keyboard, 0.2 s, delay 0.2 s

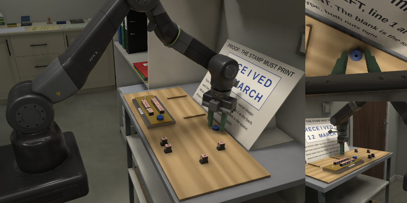R 233 526 823, 0 100 0, 76 1 -65, 37. Base. Camera 554, 0 46 89, 100 0 0

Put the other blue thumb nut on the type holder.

-
